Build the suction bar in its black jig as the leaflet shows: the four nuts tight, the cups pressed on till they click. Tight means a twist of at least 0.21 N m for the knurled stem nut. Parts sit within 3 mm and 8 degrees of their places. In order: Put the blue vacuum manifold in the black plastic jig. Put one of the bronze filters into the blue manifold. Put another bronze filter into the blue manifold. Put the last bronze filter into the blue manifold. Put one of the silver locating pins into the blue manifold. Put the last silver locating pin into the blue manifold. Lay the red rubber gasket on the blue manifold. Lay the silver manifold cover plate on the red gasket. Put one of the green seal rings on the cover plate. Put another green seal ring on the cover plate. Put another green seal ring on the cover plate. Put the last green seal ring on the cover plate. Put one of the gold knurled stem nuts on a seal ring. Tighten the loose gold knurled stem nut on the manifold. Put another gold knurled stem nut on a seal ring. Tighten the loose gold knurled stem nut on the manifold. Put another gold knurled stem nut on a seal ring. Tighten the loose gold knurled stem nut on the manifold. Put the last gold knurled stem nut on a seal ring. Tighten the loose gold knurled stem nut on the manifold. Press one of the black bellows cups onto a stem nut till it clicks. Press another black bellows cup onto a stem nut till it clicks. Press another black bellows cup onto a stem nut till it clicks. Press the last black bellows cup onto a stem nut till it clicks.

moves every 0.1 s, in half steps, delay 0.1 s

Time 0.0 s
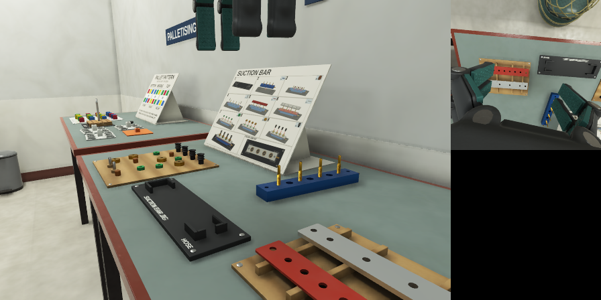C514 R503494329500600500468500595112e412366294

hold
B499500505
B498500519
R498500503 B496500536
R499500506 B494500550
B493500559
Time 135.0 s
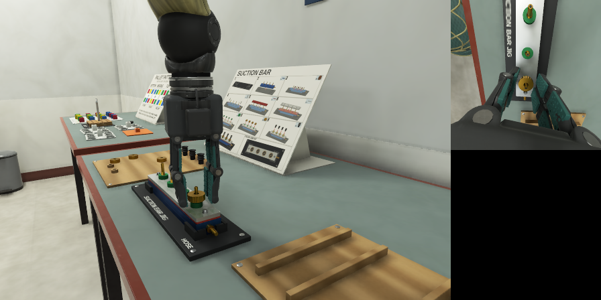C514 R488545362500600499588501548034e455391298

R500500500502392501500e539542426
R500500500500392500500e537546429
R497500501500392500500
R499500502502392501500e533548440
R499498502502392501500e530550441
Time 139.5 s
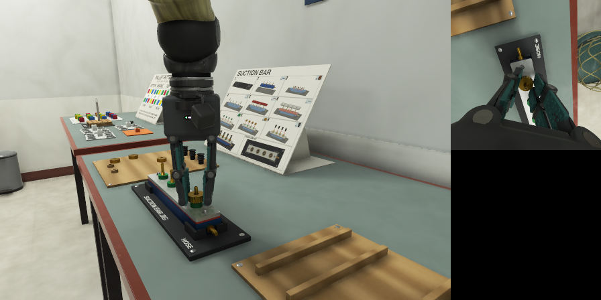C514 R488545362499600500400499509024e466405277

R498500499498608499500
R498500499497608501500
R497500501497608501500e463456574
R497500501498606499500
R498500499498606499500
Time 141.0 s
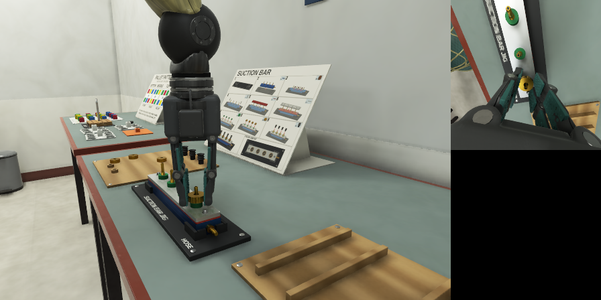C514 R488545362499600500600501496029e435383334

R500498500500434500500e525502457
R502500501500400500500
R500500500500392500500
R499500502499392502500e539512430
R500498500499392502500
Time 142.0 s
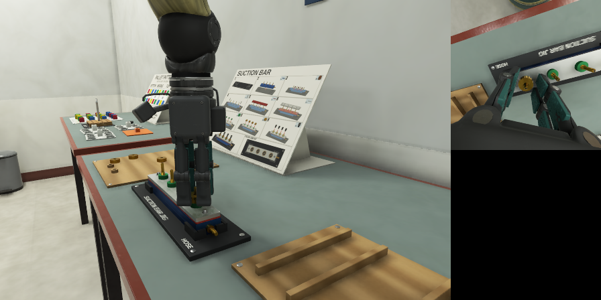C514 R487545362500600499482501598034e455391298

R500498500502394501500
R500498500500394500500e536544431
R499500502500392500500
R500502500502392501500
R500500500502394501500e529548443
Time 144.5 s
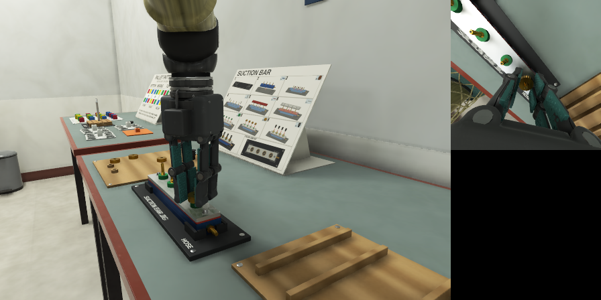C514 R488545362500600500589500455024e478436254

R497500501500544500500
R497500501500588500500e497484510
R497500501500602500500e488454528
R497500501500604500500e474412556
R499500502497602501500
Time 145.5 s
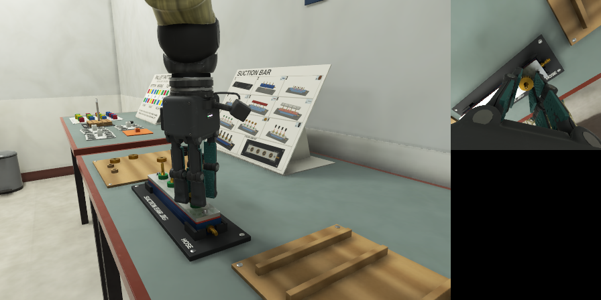C514 R488545362499600500450500413024e471415268

R498498499497606501500
R498498499497608501500
R498498499497608501500e472454555
R498498499497608501500
R498498499497606501500e467454564
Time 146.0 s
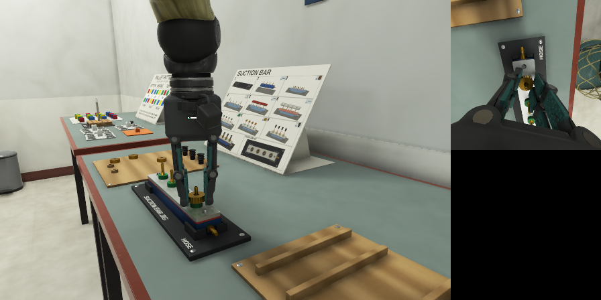C514 R488545362499600501400499509024e463400284

R498498499497606501500e466456566
R497498501497608501500
R497498501497608501500e460460576
R497498501497608501500
R497498501497608498500e459468578
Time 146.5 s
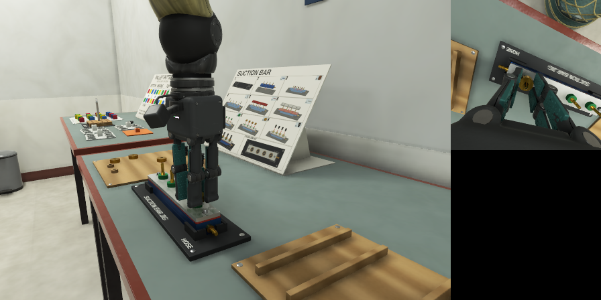C514 R488545362499600500448499585024e455391298

R497498501497606498500
R497498501497606501500
R497498501497608501500
R497498501497608501500
R497498501497606501500
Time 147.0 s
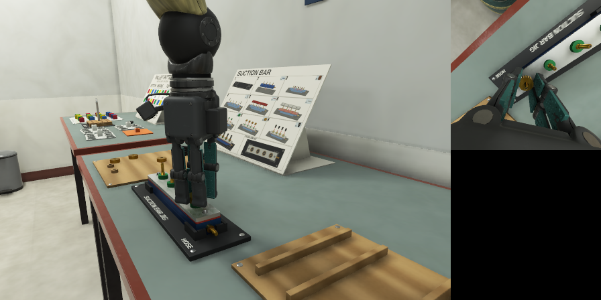C514 R488545362499600500547500588024e444384319

R497498501497606501500e461494570
R497498501497606501500
R497498501498606499510
R499498502498582499500e470502554
R499498502497540501500
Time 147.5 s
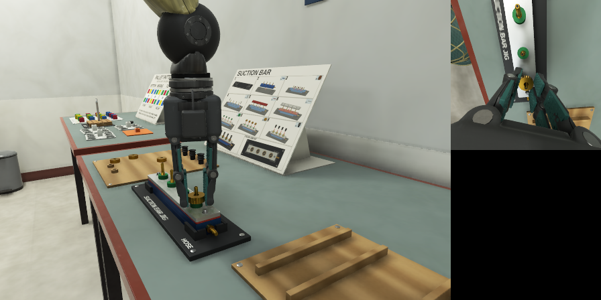C514 R487544362500600500600500502035e432383340

R501500498499484502500
R501502498500428500500
R500500500500398500500
R497498501500392500500e536502431
R500498500500392500500
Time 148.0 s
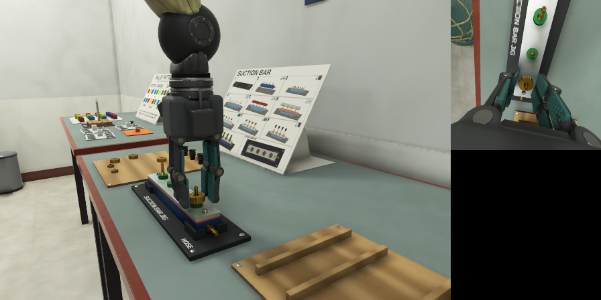C514 R487545362500600499579501561034e438383329

R501500498502392501500
R500500500502392501500
R499500502500394500500e540516428
R499500502500394500500
R500500500499392502500
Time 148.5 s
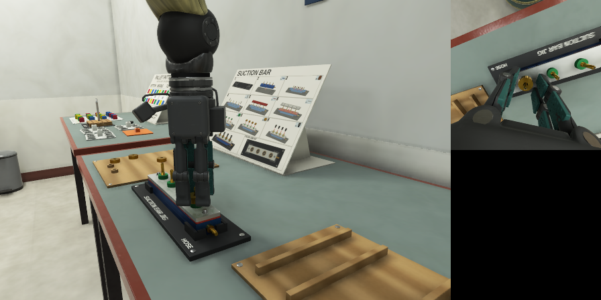C514 R488545362500600499498501600034e447385314

R498500499499392502500
R500500500502394501500e542534420
R500498500502394501500
R500498500502392501500e540544424
R499500502502392501500
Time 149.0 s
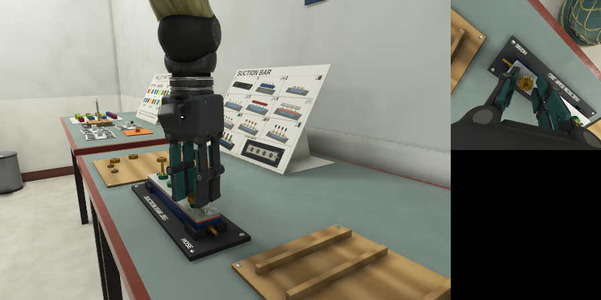C514 R488544362499600499412500548034e458394293

R497500501500392500500e536548435
R497500501500394500500
R500500500502394501500
R500500500502392501500e525548450
R500500500500392500500
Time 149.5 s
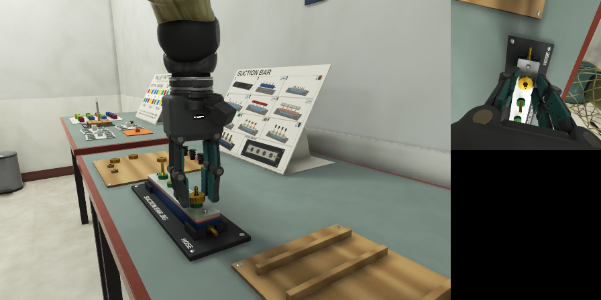C514 R488544362499600500420499440034e468409273

R498500499500394500500e520544463
R499500502502396501500
R499500502502398501500e517540468
R499500502500398500500
R499500502500398500500e512532477
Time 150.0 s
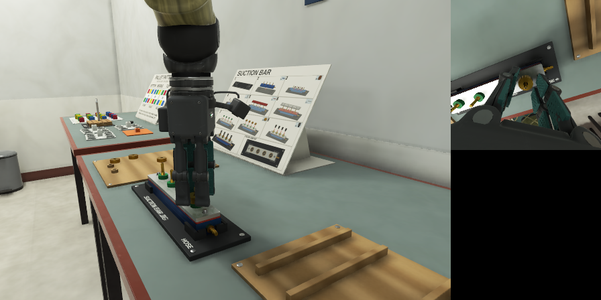C514 R488545362499600499498499400034e473418265

R497500501502398501500
R498498499502396501500e510532478
R500500500500396500500e514540473
R499500502500410500465e517556468
R500500500500446500500
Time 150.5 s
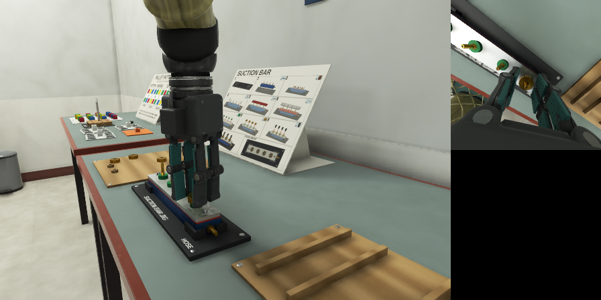C514 R487545362500600499586500449034e477431257

R500500500500478500500
hold
hold
hold
hold
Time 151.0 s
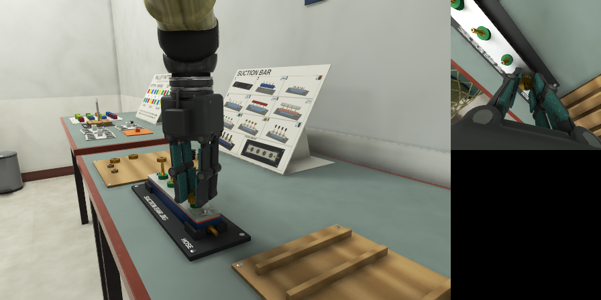C514 R488545362500600499591500458024e477432256

R497500501500544500500e499496502
R497500501500588500500
R497500501500602500500e494480510
R497500501500602500500
R497500501500602500500e494476515
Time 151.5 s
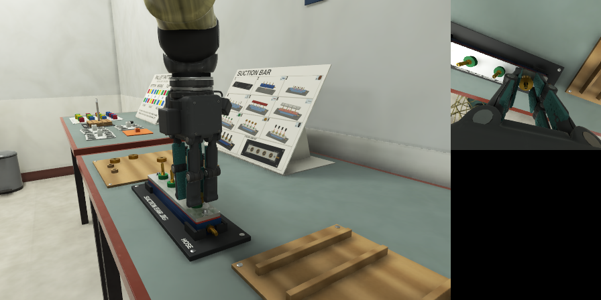C514 R488545362500600500550500413024e476430258

R497500501498604499500e494476515
R497500501498604499500
R497500501498604499500e491470520
R497500501498604499500
R497498501499602502500
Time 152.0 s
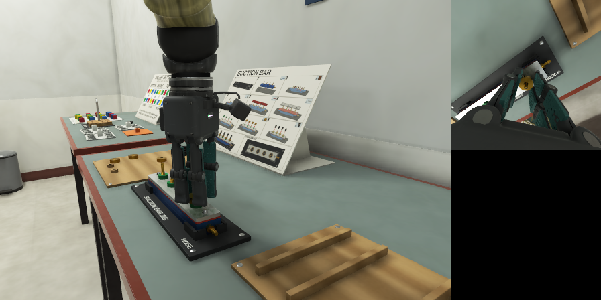C514 R488545362500600500455500411024e474423262

R497498501499604502500e487468525
R497498501498606499500
R498498499498606499500e483462532
R497498501497608501500
R497498501497608501500e480458542
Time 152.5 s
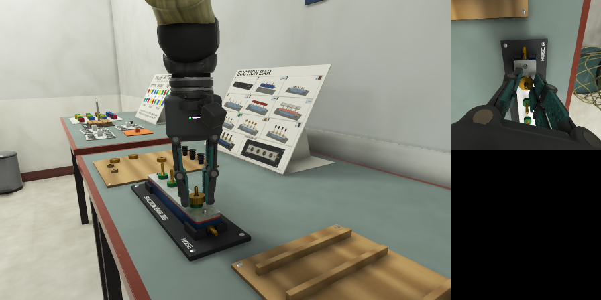C514 R488545362500600500400500500024e469411272

R497498501498608499500
R498498499498608499500e473454549
R498498499498608499500
R498498499498606499500
R497498501497608501500e465454567
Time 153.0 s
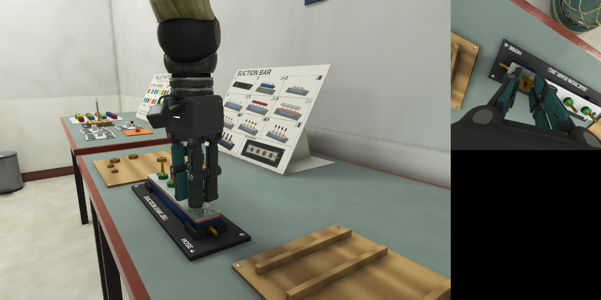C514 R488545362499600500440499580024e464401282

R497498501497608501500
R498498499498606499500e461458574
R498498499497606498500
R498498499497608501500e458466580
R497498501497608501500e460472576
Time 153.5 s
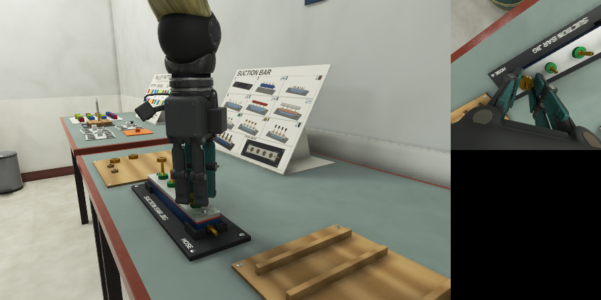C514 R488545362499600500537500593024e453389301

R497498501496608500500
R497498501496596500500e463482571
R497498501498576499500
R498498499500558500500
R498498499500546500500
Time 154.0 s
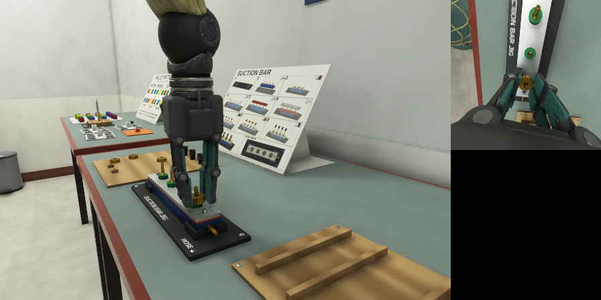C514 R488545362500600500595501533024e444384319

R498498499498532499500
R497498501498520499500
R497498501500512500500
R497498501500510500500
R498498499500510500500
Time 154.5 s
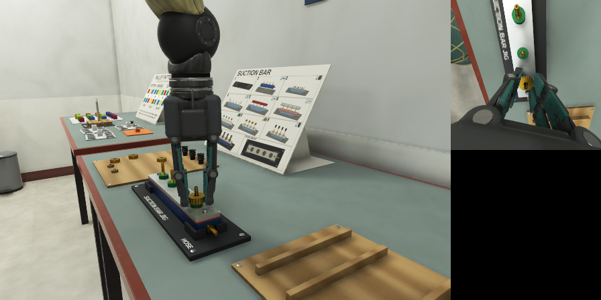C514 R488545362500600499599500514024e441383324

R497498501500512500500
R499498502500498500500
hold
hold
hold
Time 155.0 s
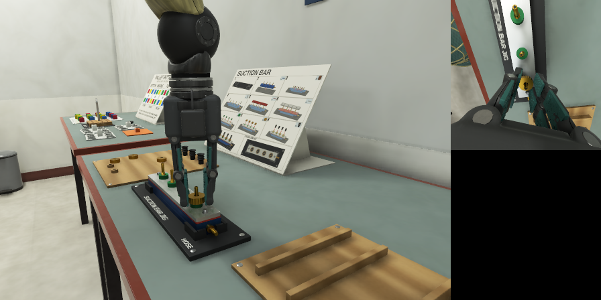C514 R488545362500600500599500513024e441383325

hold
R498498499500508500500
R498498499500516500500
R500498500500518500500
R499498502500518500500
R500500500500500500500
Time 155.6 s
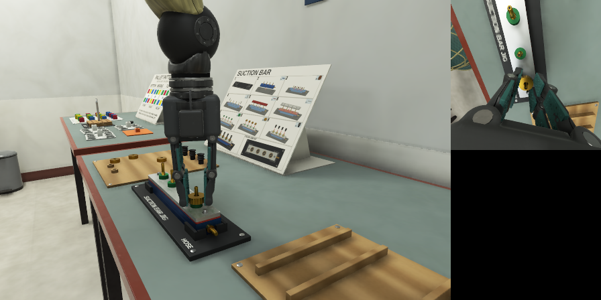C514 R488545362500600500600500506024e440383325

hold
hold
hold
hold
R499500502500506500500
R499500502500514500500
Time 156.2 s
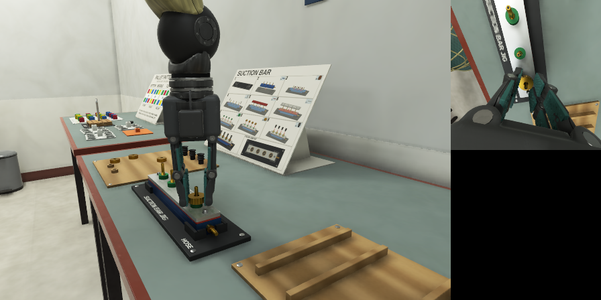C514 R488545362500600500600500506024e440383326

R499500502500516500500
R499500502500514500500
R500500500500508500500
hold
hold
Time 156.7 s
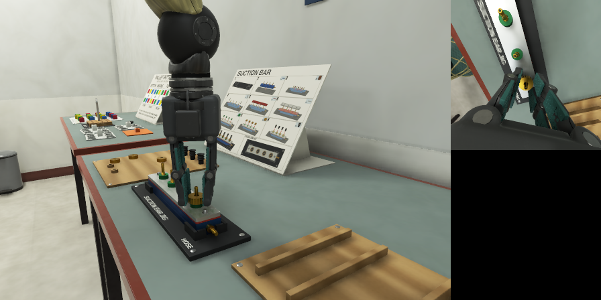C514 R488545362500600500600500496024e439383328

R500500500500508500500
R500500500500514500500
R500500500500512500500
hold
hold
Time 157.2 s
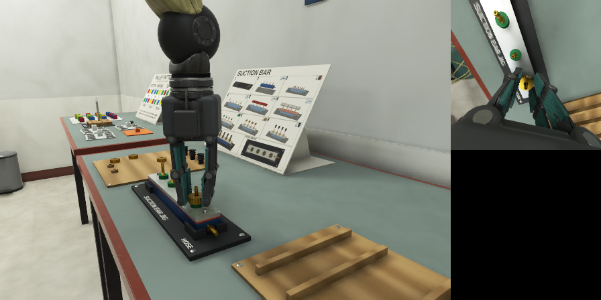C514 R488545362500600500600500490024e438383328

hold
R500500500500502500516
hold
hold
hold
R497496501
